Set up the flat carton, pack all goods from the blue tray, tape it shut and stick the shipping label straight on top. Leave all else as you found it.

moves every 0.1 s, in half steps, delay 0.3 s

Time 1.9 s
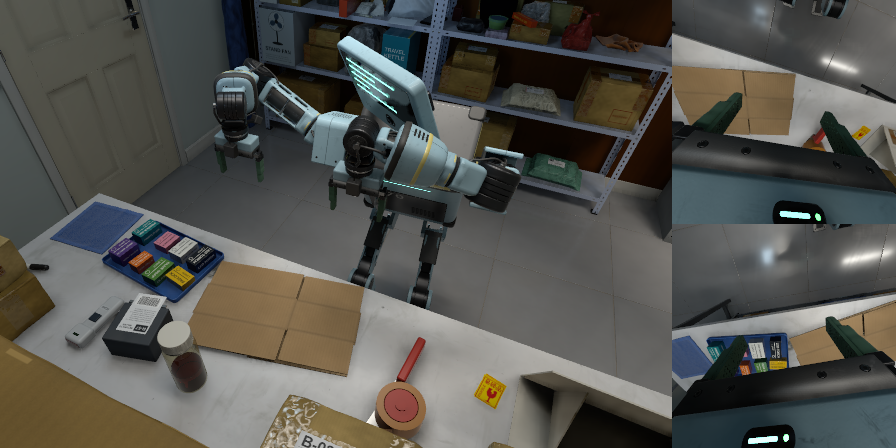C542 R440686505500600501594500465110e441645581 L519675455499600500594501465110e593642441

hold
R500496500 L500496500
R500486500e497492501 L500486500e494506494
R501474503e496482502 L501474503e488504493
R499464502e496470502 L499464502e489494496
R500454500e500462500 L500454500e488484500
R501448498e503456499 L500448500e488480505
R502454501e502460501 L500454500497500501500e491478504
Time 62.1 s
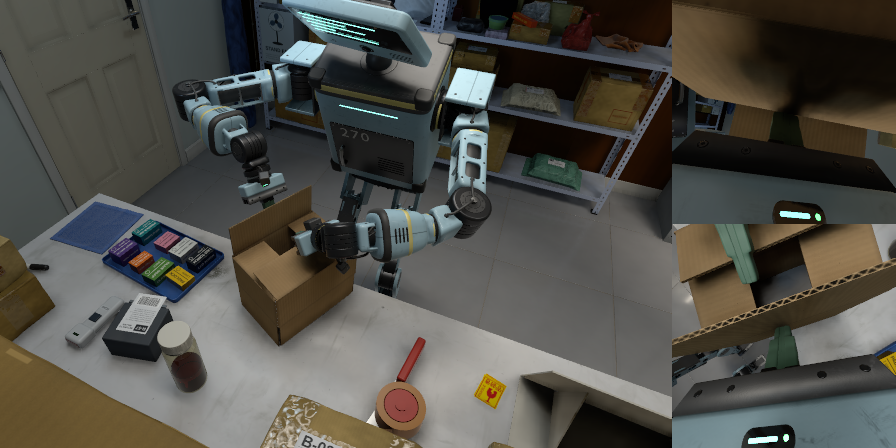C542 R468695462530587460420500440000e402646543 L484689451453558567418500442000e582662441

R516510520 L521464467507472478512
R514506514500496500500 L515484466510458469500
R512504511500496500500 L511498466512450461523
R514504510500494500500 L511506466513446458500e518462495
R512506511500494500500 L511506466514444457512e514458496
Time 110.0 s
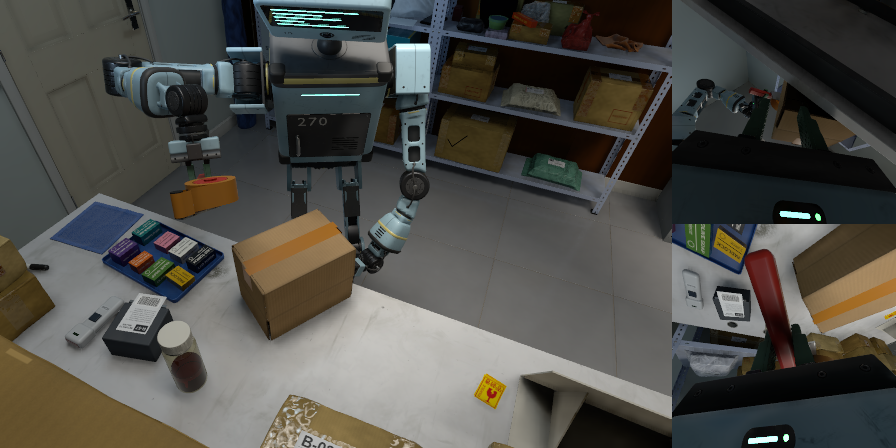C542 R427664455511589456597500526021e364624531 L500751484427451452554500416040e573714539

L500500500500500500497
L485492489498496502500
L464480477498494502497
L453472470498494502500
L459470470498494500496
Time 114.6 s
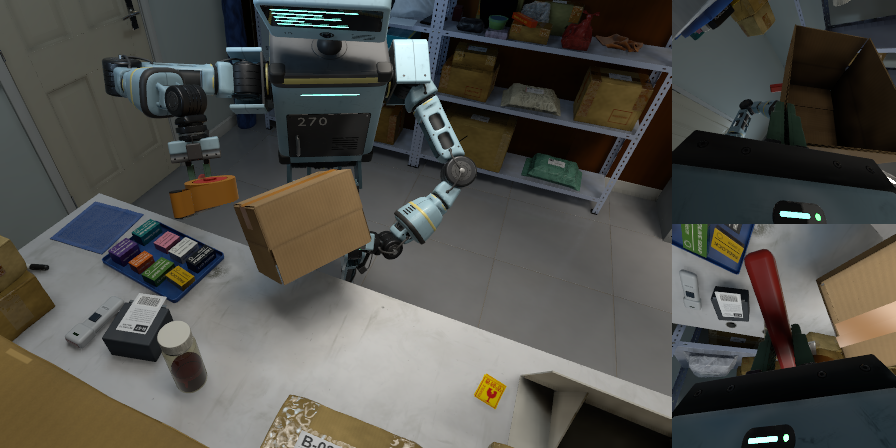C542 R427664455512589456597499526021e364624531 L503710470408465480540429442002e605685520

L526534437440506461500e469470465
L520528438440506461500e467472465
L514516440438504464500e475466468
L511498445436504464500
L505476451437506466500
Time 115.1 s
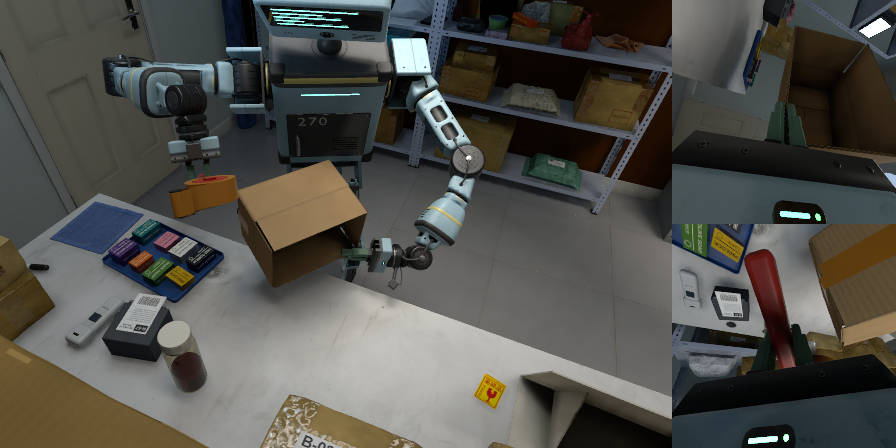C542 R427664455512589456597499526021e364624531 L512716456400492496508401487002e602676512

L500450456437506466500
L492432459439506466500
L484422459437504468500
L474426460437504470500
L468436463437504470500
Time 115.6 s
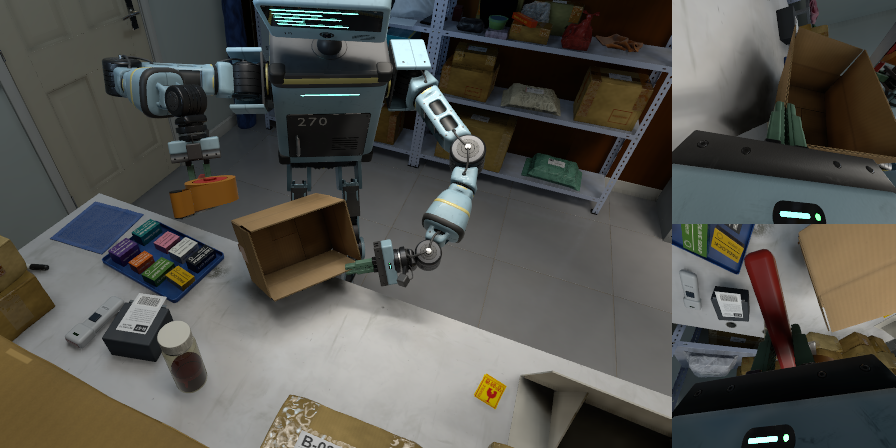C542 R427664455512589456597499526021e364624531 L514713442403526495475414545002e599663505

L465448469437504470500e485432487
L464462475439504472500
L466482483447502475500
L473500488462500481500
L483516492479500492500
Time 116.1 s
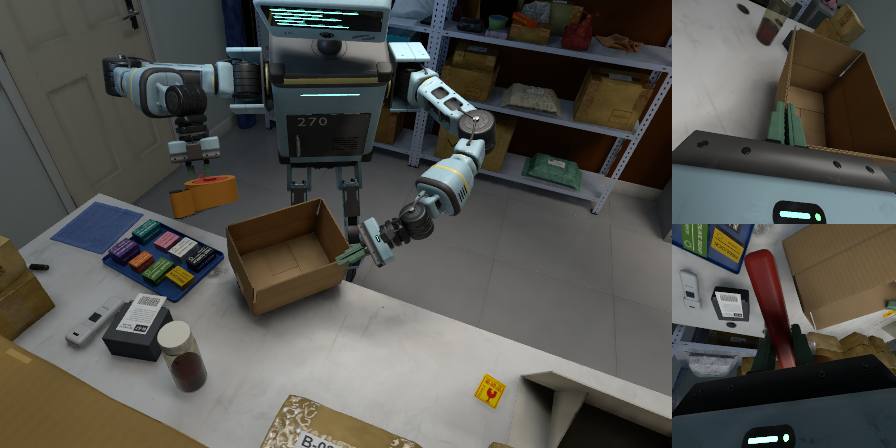C542 R427664455512589456597499526021e364624531 L507695432415547476457466584002e599643502

L493524493494502499500
L499518494
L500508498
hold
L500508502
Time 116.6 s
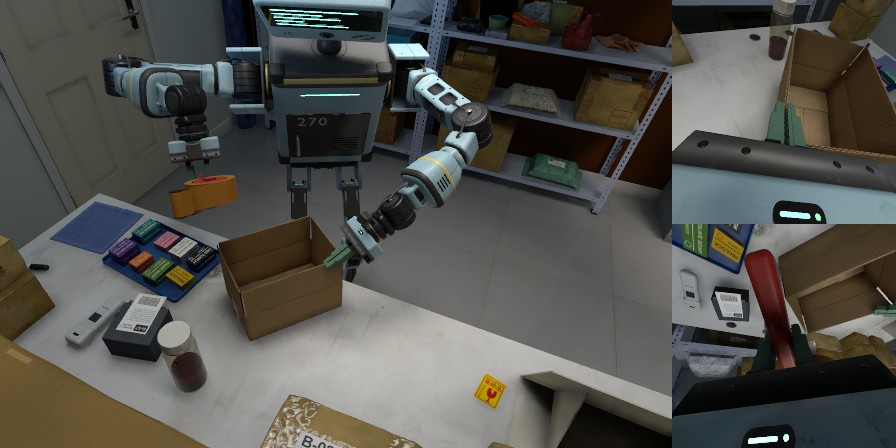C542 R427664456512589456597499526021e364624531 L501696428422549462456499590002e595639500

E499500
E486498
E466495
E452493
E456494
hold
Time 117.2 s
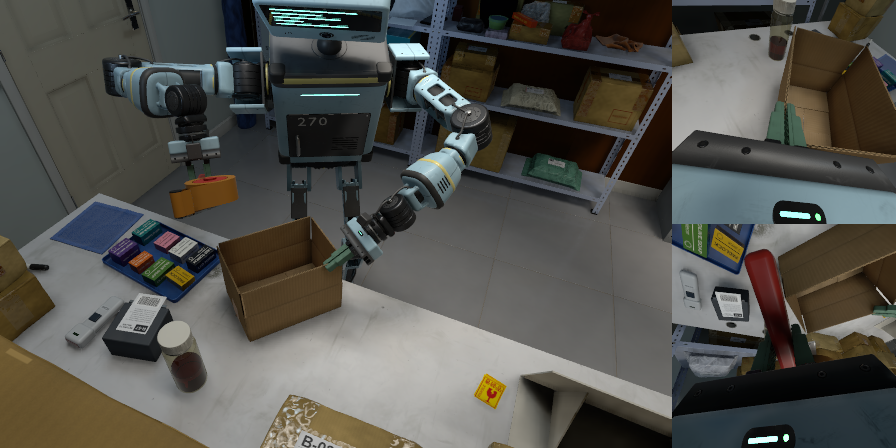C542 R427664456512589456597499526021e364624531 L501696428422549462456499590002e594639500

hold
hold
hold
hold
hold
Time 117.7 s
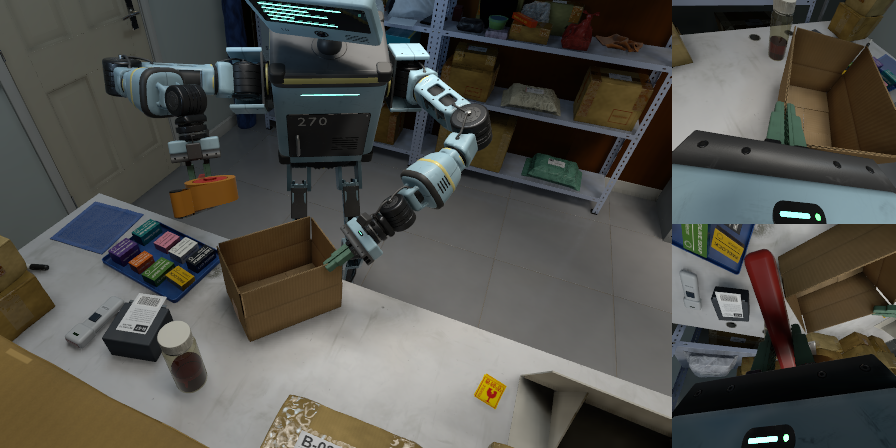C542 R427664456512589456597499526021e364624531 L501696428422549462456499590002e594639500

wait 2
Le502512501
Le507518504
Le507528502
Le509530503
Le507530504
Le508532506
Le508536506
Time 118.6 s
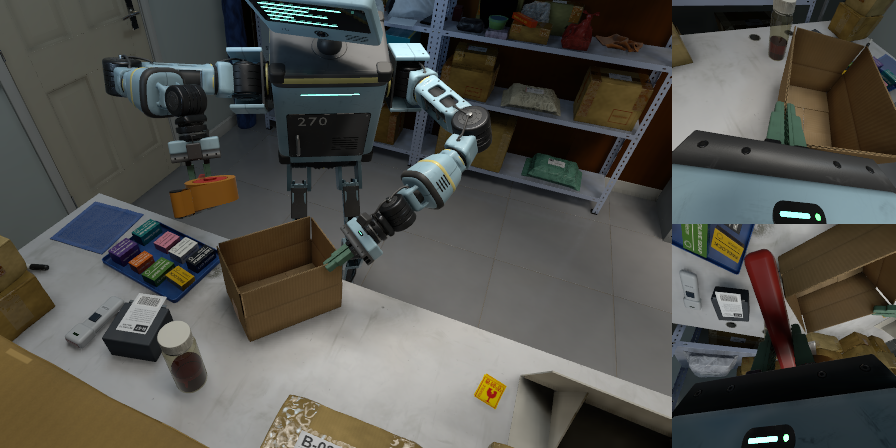C542 R427664456512589456597499526021e364624531 L501696428422549462456500590002e595642500

Le506538506
L499508502e507540508
Le504540507
Le504528505
L500508500
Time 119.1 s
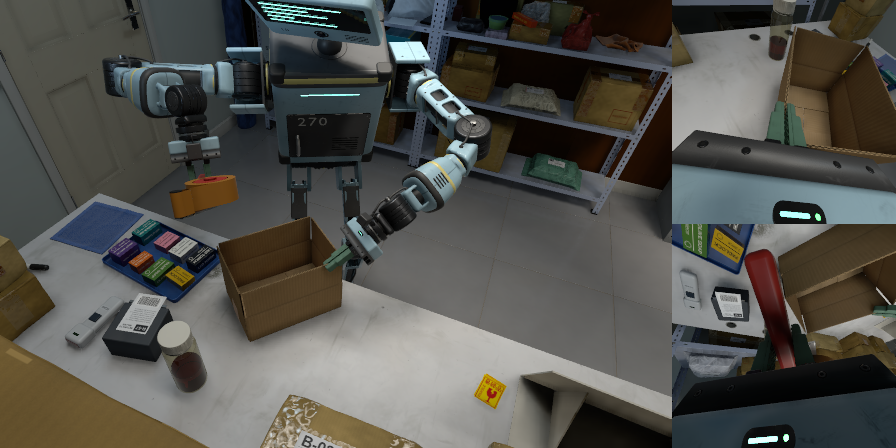C542 R427664456512589456597499526021e364624531 L501696428422549462456500590002e598650502

hold
hold
L500500500501500502500
hold
hold
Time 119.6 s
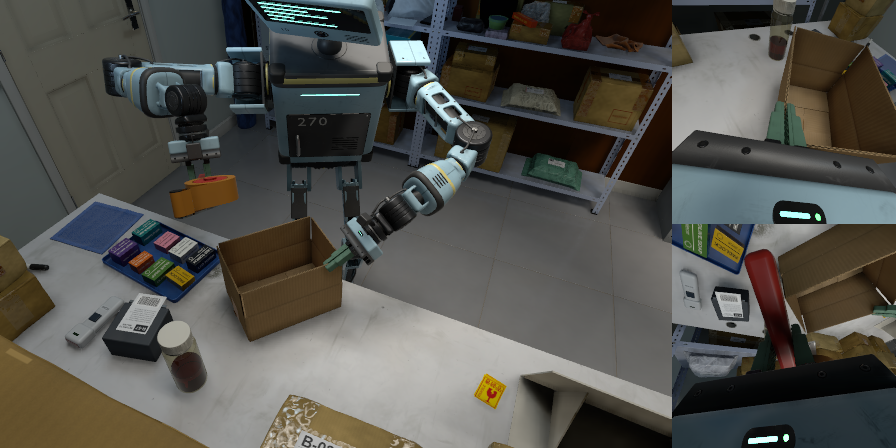C542 R427664456512589456597499526021e364624531 L501696428422549462456499590002e598653502

hold
L500498500501500502500
R500498500
hold
hold
hold
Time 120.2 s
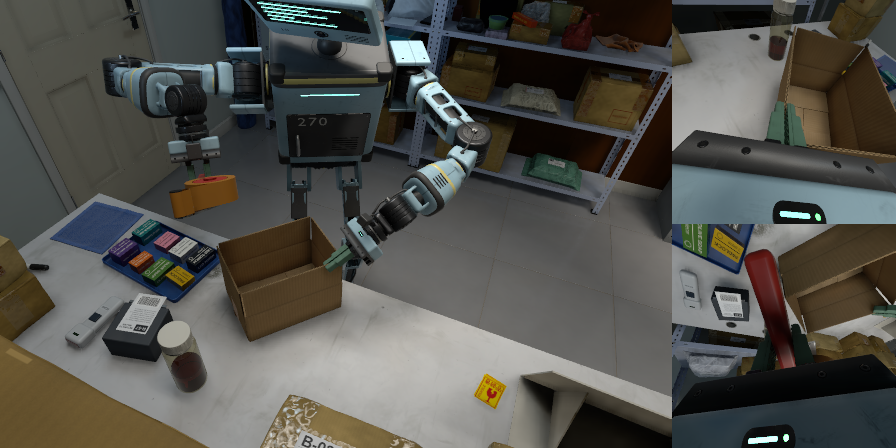C542 R427664456512589456597499526021e364624531 L501696428422549462456498590002e598654502

L501500502500500500510
L501500502500500500507
hold
hold
L500500500500500500515
hold
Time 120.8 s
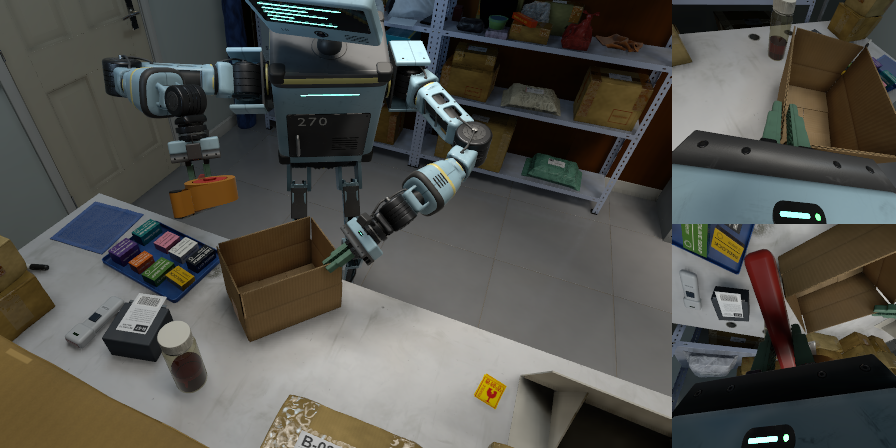C542 R427664456512589456597499526021e364624531 L501696428422549462456499590009e598653502

hold
hold
L501492502498500499506
L504476505
L514458510499498496500
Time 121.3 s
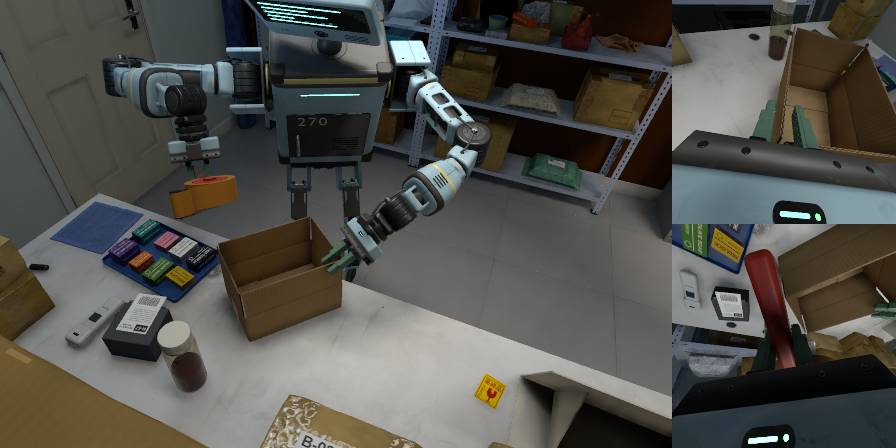C542 R427664456512589456597499526021e363624531 L501696428422549462456499590024e598653502

L527448521502496493500
L546448534505496488508
L564466554507494481500
L581482567509492474507
L590494577512492469500
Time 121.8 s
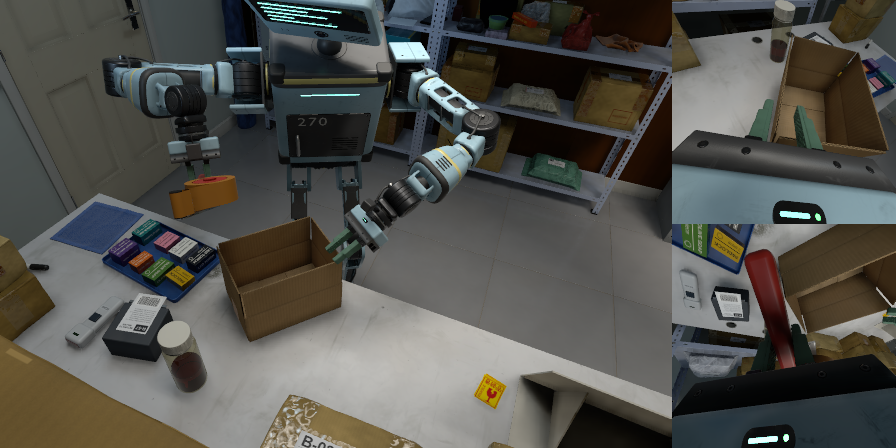C542 R427664455512589456597499526021e364624531 L505687431424552461454501589037e602644503

Re499502502 L595500580513490467507e545414557
L598500583513490467500e545426564
L598500583513490467508e546456563
L599502585515490466500e555490565
L600500582514490464507e560510565
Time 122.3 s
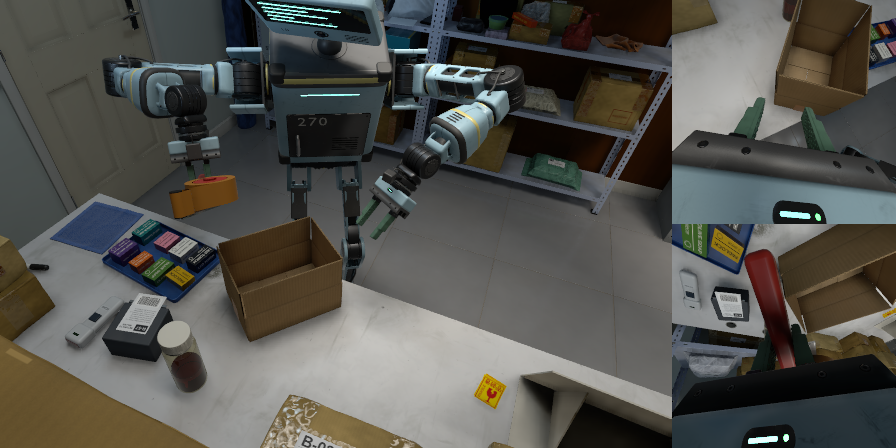C542 R427664455512589456597499526021e364624531 L528683450444573461448506585052e615620515

L601500584512490465500e556518567
L589498573512492469503e543514558
L567500555509494476500
L539498532506496486500
L517500514504498493500
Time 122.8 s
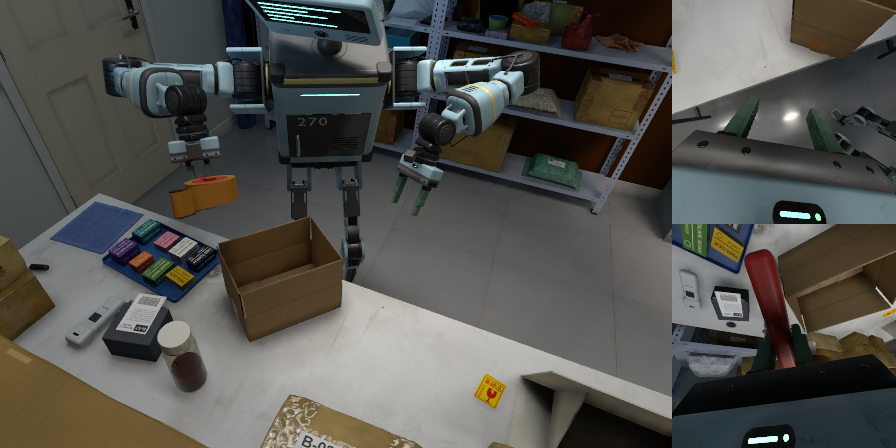C542 R427664455512589456597499526021e363624531 L555683472472589465442513580070e630616533

hold
hold
hold
hold
hold
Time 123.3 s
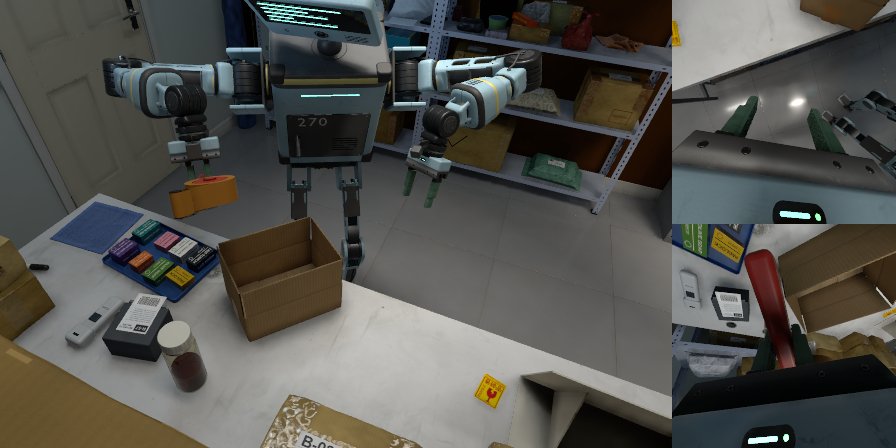C542 R427664455512589456597499526021e363624531 L562683478481593468441515579070e634617540

R501494502
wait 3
B501501500
B503504499
B507508497
B512513495
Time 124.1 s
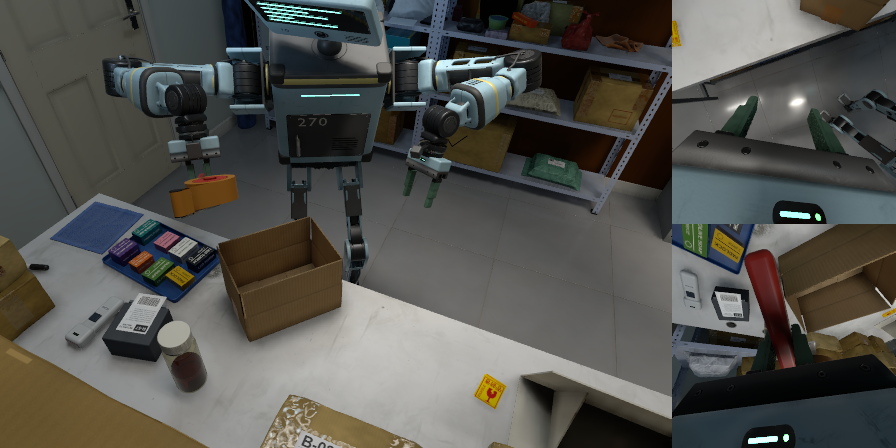C542 R427664456512589456597499526021e363624531 L562683478481593468441515580070e634617540

L504502499 B517518494
B520523493
B523526491
B526529490
B529532489
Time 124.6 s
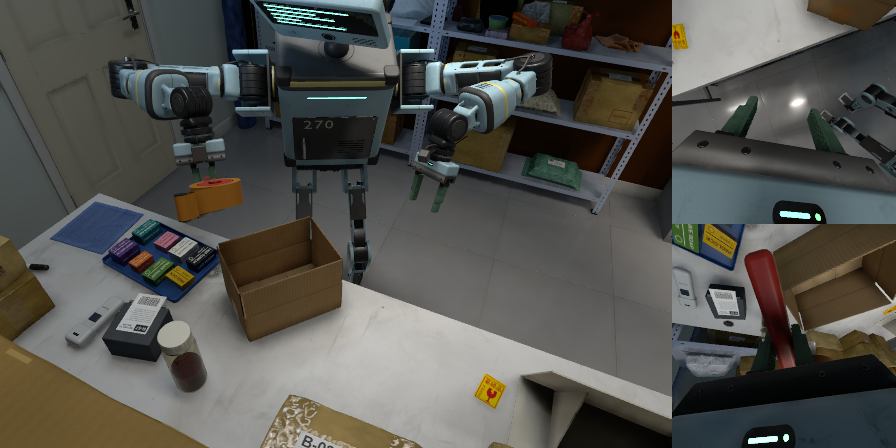C542 R432664452512589456597499524021e368624529 L567683472481593468443516580070e639617534

B531535488
B533536488
B533537488
B534537487
B534537487
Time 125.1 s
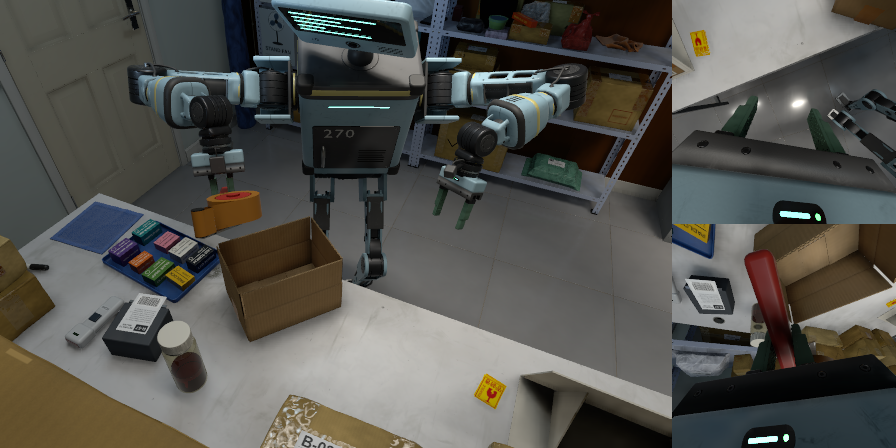C542 R445664441510589455598499520021e384624521 L580683455480593469446515583070e654617515

B533536488
B531535488
B529533488
B527530490
B524527491
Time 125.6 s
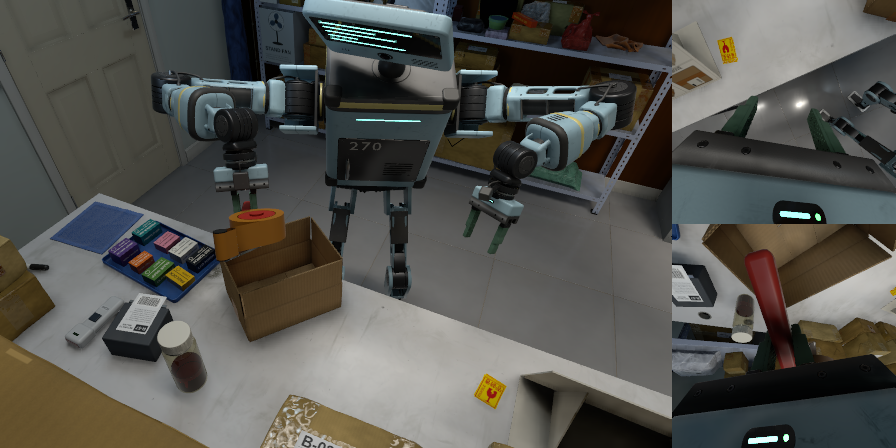C542 R461664425507589455599499515021e405624507 L597683433478593471450515585070e675617487

R498498501 B521524492
B518520493
B514515495
B509510496
B505506498
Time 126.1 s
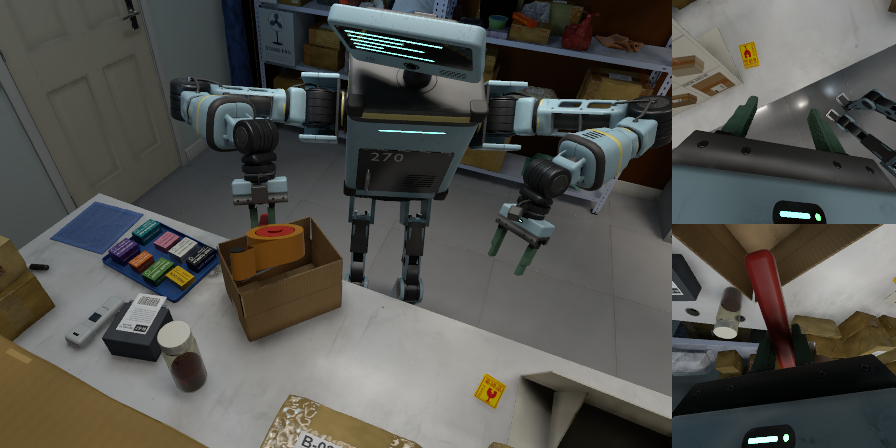C542 R470664416506589455599499512021e416624500 L606683419477593471453515587070e685617472

hold
hold
hold
hold
hold
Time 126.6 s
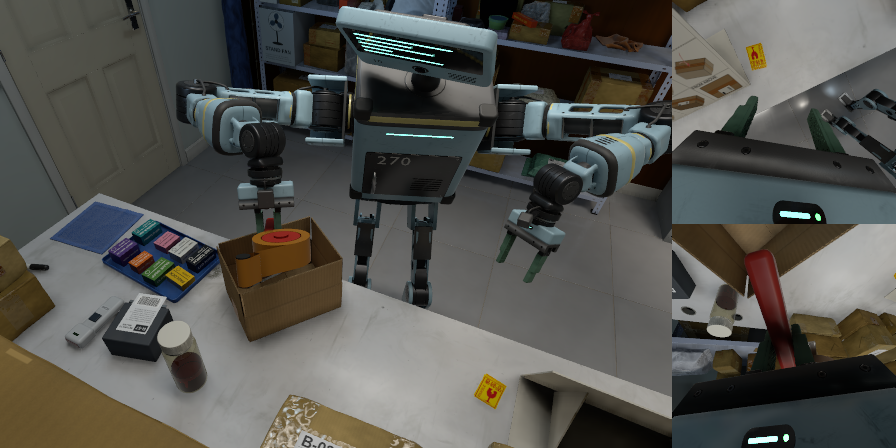C542 R472664413506589455599499511021e420624497 L609683415477593471454515587070e689617466

R527514492502506499500
R555530481507512497500
R582546468512518497500
R598554460514522496500e566470391
R605560459515522495500e581474386
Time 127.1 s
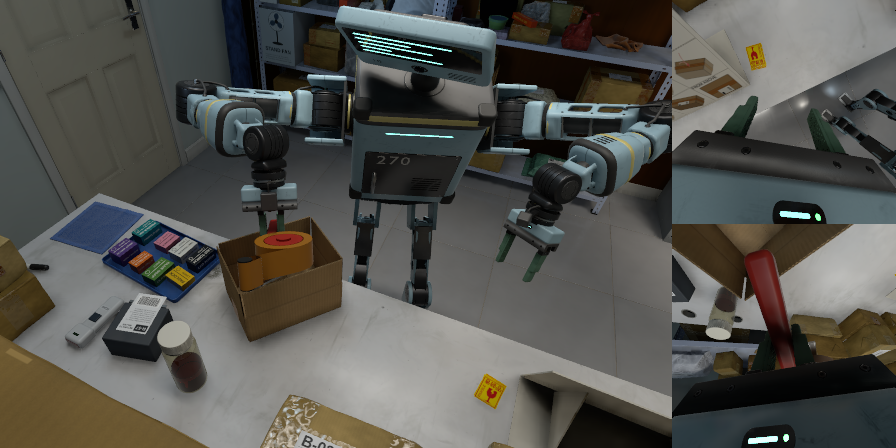C542 R476666412505590456600499508021e421624495 L608683416477593471454515587070e689617466

R607558460515522495500
R605556461515524495500
R605558461515524495500
R607558460514524496500e607518414
R607558460514524496500e616524423
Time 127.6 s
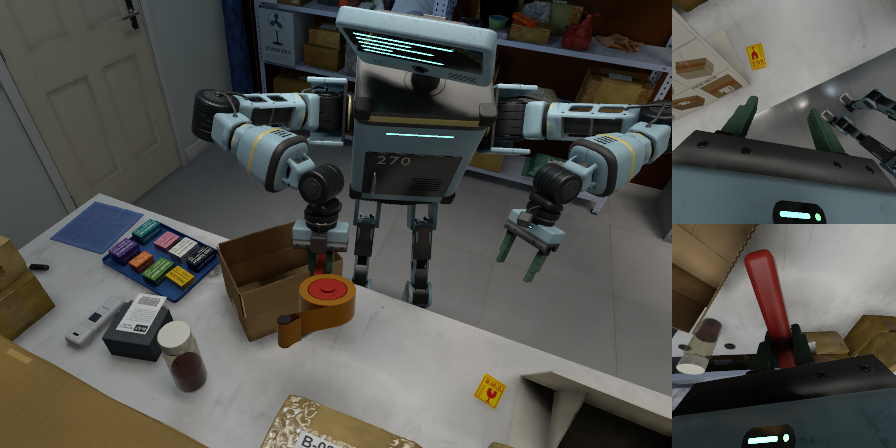C542 R502682402500596472599496487021e439617467 L609683415477593471454515587070e689617466

R605556459514522496500
R606556458514522496500
R605556459514524496500
R601552461514522496500
R578540469509518496500
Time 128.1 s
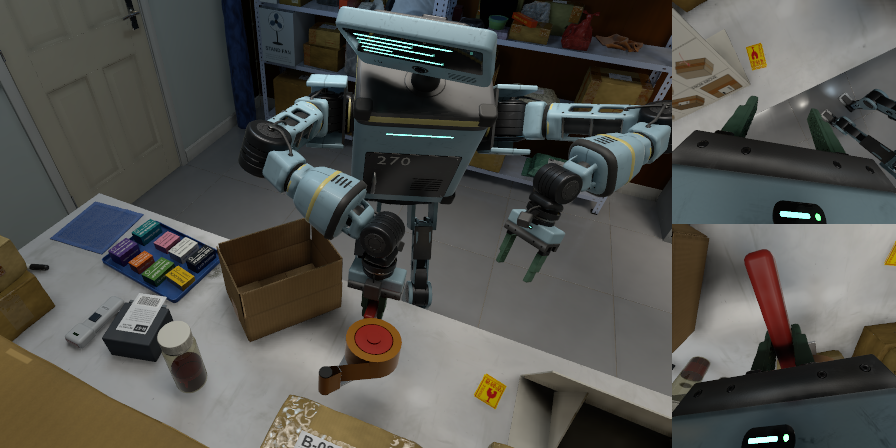C542 R531698392498599489593498465021e468624445 L609683415477593471454515587070e689617466

R553526477504512498500
R524512484500506500500
R508502494
hold
hold
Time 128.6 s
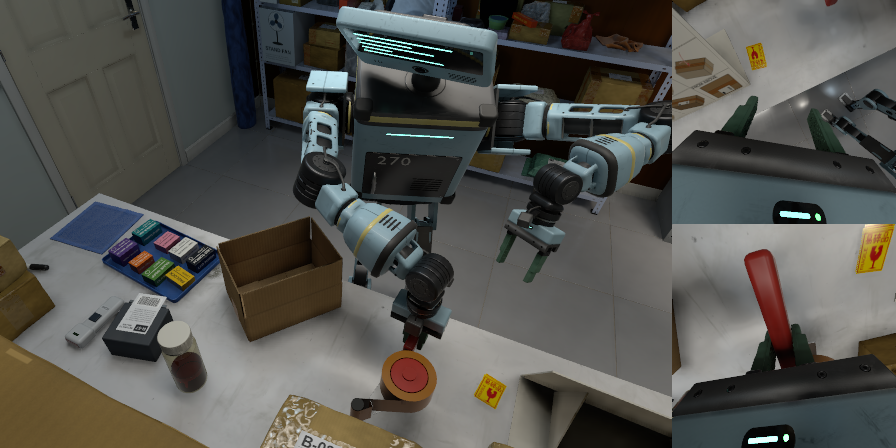C542 R552710384500600501586500450021e497638438 L609683415477593471454515587070e689617466

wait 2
R497546499496502502500
R496594497
R497620499
R500606496498500501500
R499580498
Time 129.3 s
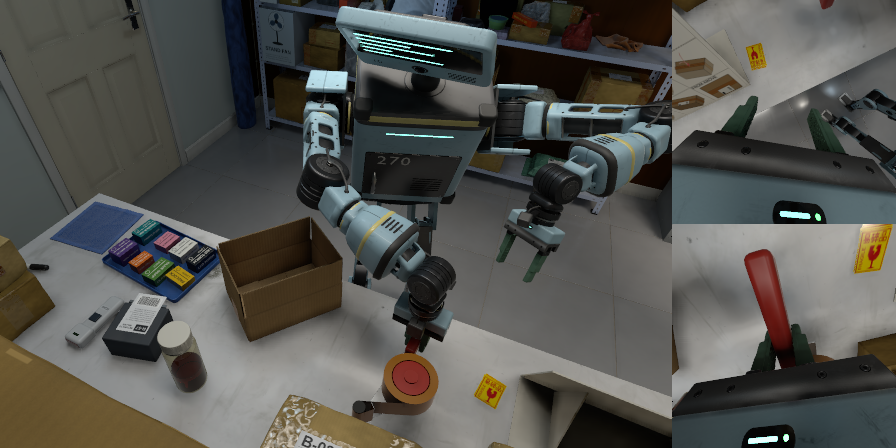C542 R552714384500600500586500449021e499640437 L609683415477593471454515587070e689617466

R499550498
R501532497
R502528499
R502516499
R499504498
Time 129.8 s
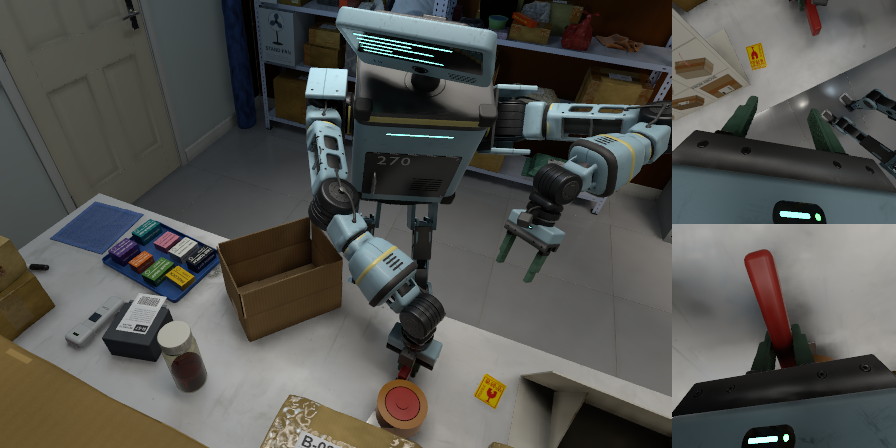C542 R551739384500600501586501449021e506656439 L609683415477593471454515587070e689617466

hold
hold
R500498500
hold
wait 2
R500498500
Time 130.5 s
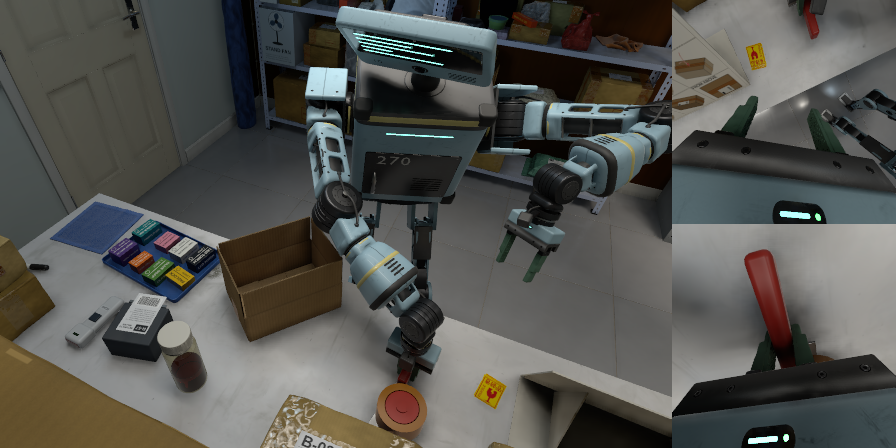C542 R552742384500600501586501449021e507659440 L609683415477593471454515587070e689617466

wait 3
R500498500498500501504 L507500501502500499500
R500500500500500500518 L515500504505500496496e506510504
L522500505506500495500
R502498499500500500516 L527500505508500494494
R499478498 L529498504510500493500
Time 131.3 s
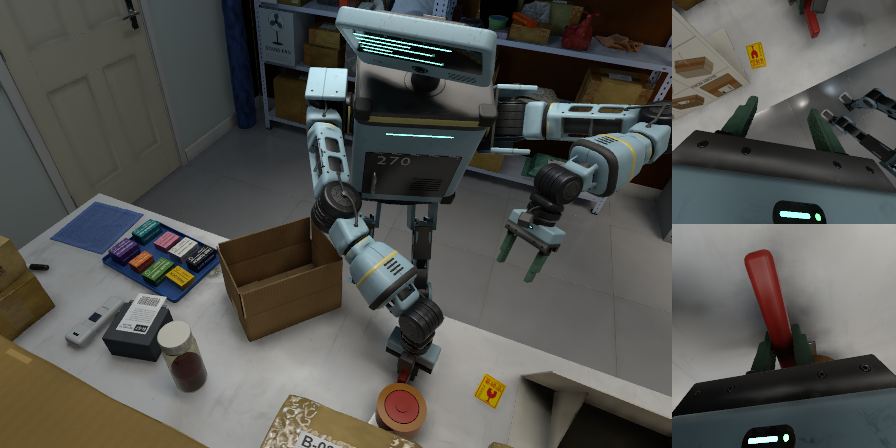C542 R552742384500600501586500449028e507659440 L610683415478593472454515587070e689617466

R498458501500502500503 L529500504509500491500
R493434503502504499500 L528500507507500492500
R487420510501506497500 L528498507508500494496
R471416523502514495500 L529498506510500493500
R455420535505524491500 L529500504509500491497
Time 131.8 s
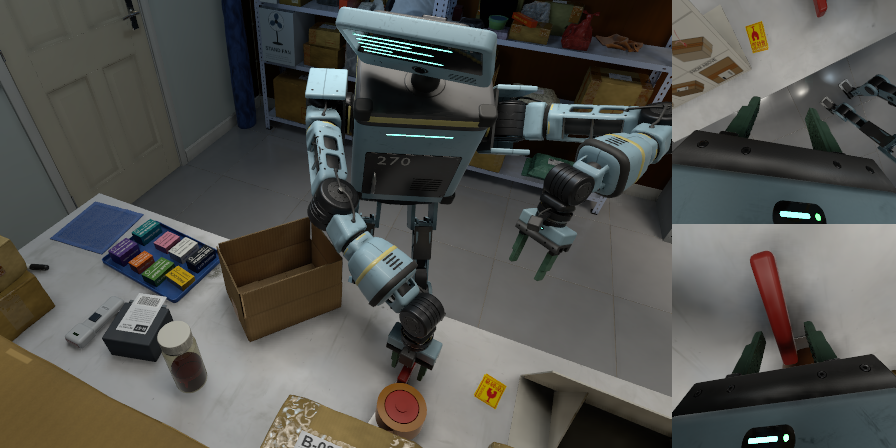C542 R552736384500600501585500448054e505656439 L617683417484596479455511588064e691619468

R437424545507534488500 L527500505507500492500
R426424553508540485500 L527498505508500494500
R421426557508542483500e371448541 L529498506510500493500
R419424558509544482500 L529498506510500493496
R418426556509544482500 L529500506509502491500
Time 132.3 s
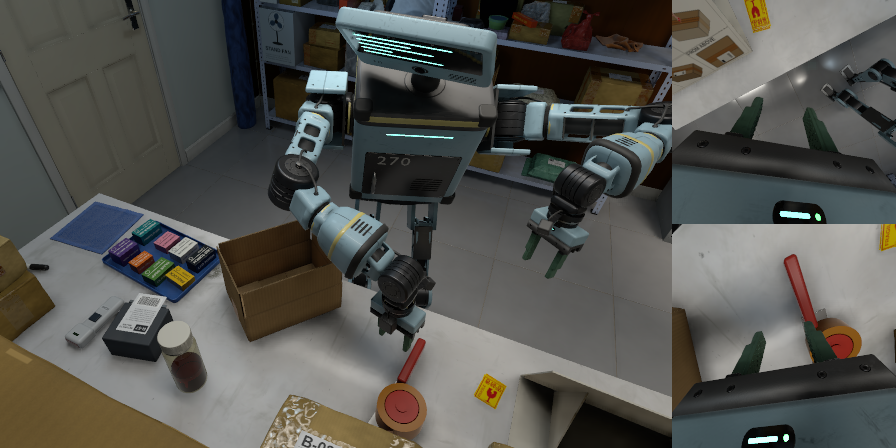C542 R540715392508600503573496432054e483641439 L624683418490599487455507589057e692620470

R418428556510544484500 L529500504507500492500
R420426556508544485500 L529498504507500492500
R424428554508542483500 L527498505508500494497e503510501
R440444542507532486500 L521498503506500495500
R459464526505520491500 L514500502505500496500
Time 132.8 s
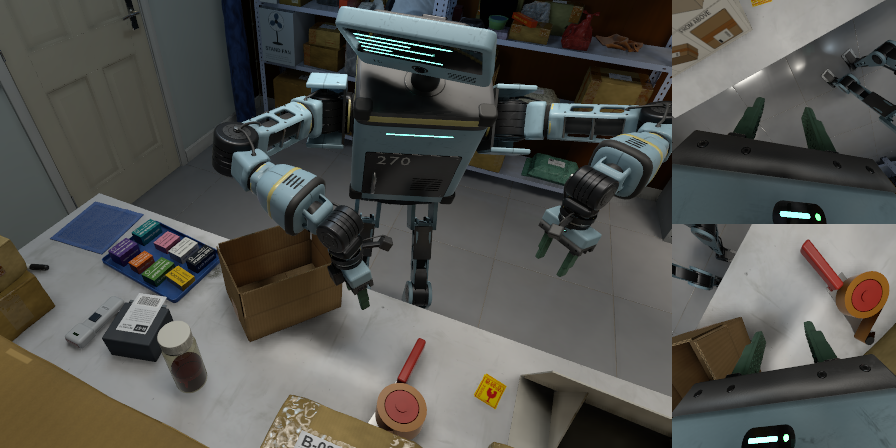C542 R516692408525597502535493407054e445628458 L633682420497600496456502590053e694620472

R479484512505510496500 L507500501
R493496503
R500500500
hold
hold
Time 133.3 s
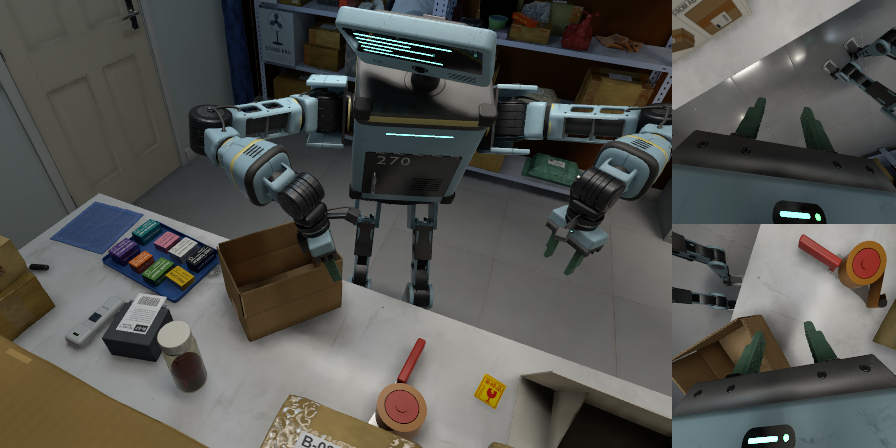C542 R507683415532595501518494402054e435627469 L636682421500600500456500590050e694621472

B500497498
B499493493
B498487488
B497482484
B496477480
B495473475
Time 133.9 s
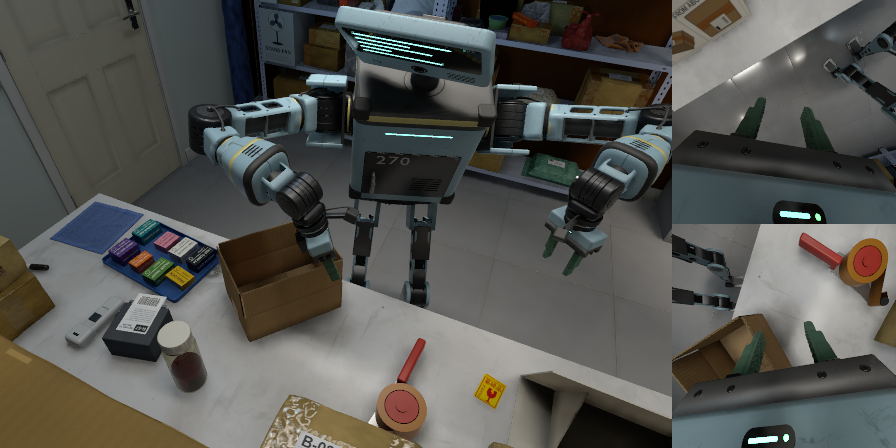C542 R505683415532595501518495402054e433627470 L635682420500600500457500590050e692621471

B494470472
B494467470
B493465468
B493464466
B493463466
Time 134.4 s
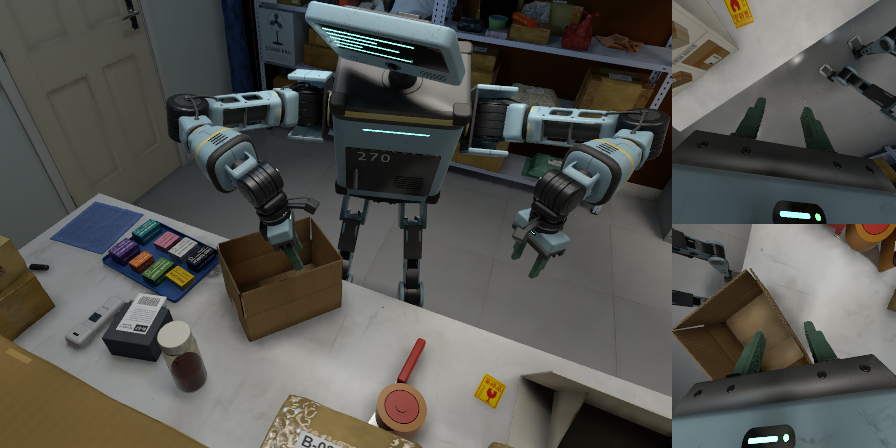C542 R483683424532595498510495401054e416627484 L613682418500600500464500593050e675621464

B493463466
B493464467
B494467469
B495469471
B495472474
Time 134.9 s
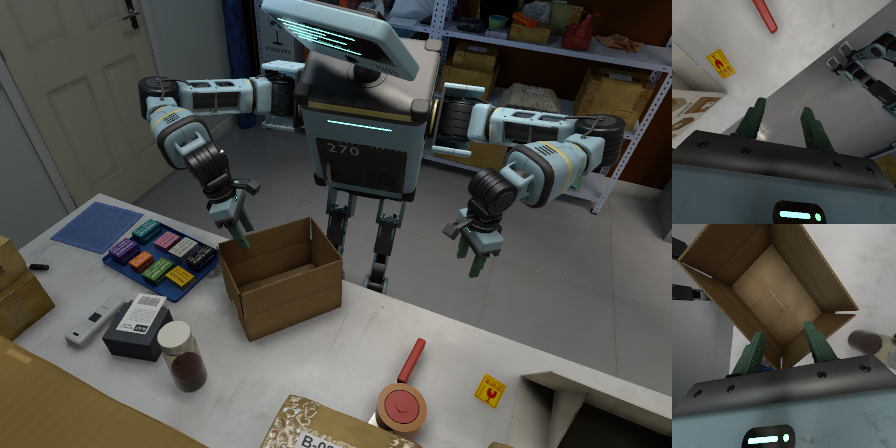C542 R451683440532595494497495400054e392627508 L579682418500600500476500597050e646621456

B495475478
B496480482
B498485486
B499490490
B499495495
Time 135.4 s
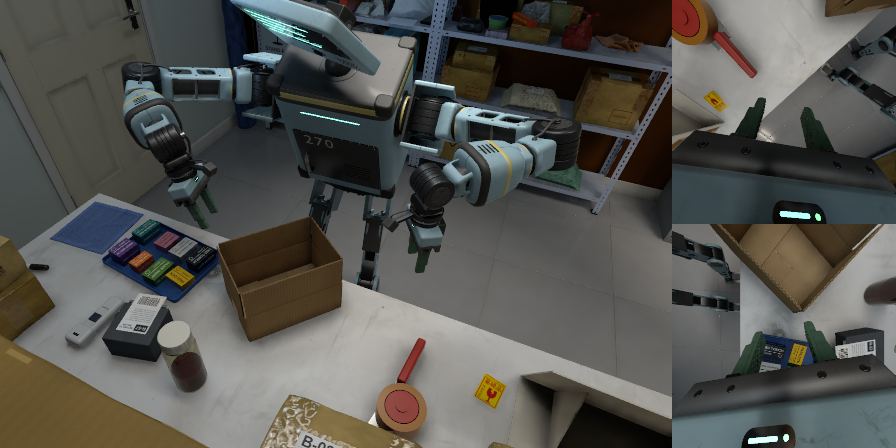C542 R427683456531595491487495401054e375627530 L551682421500600500486500599050e622621452

hold
L503500500
hold
hold
hold
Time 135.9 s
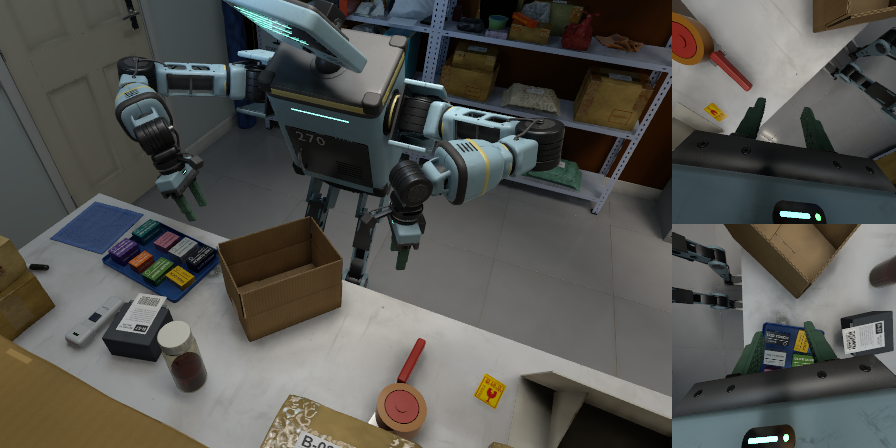C542 R419683462531595490484495401054e370627537 L543682423500600500489500599050e615621451

hold
hold
R493524504500508497509
R485550510500518492521
R477574517500526489500
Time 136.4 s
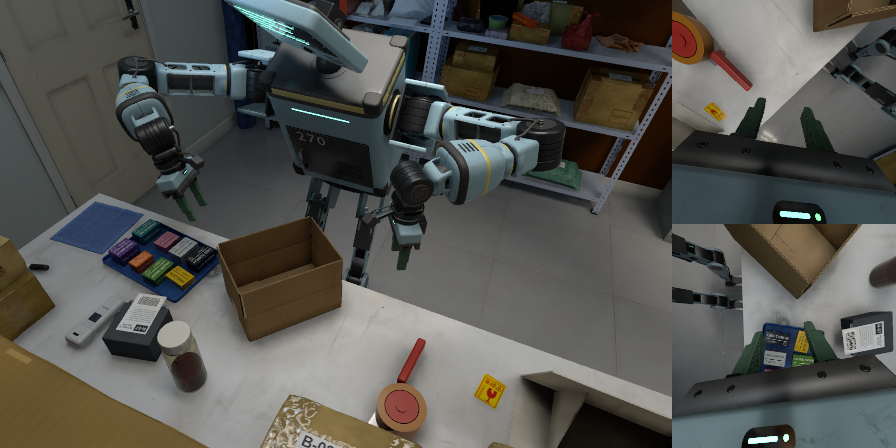C542 R420683462531595490484495401054e370627537 L543682423500600500489500599050e615622451

R473586519499532487534
R472592520499534487500
R473590519501532487536e489536540
R480570514500524489500e495524525
R486546509499516493500
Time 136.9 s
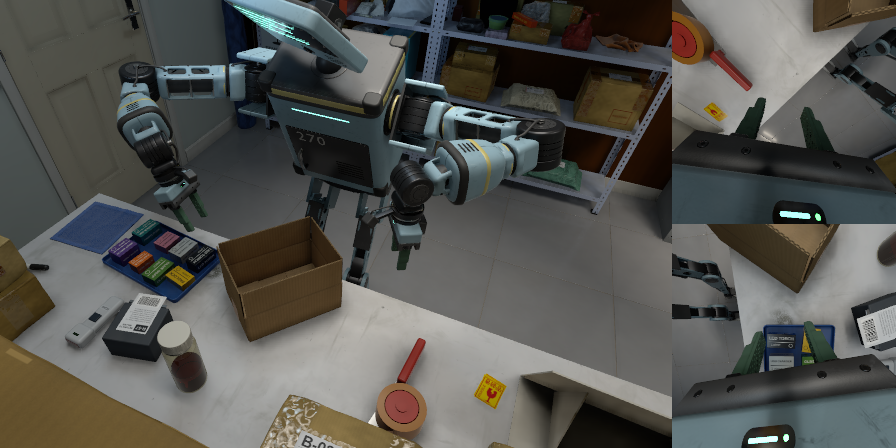C542 R416697465535592484466496406058e367635544 L543682423500600500489500599050e615622451

R492522506
R497508503500504500500
hold
hold
E502501
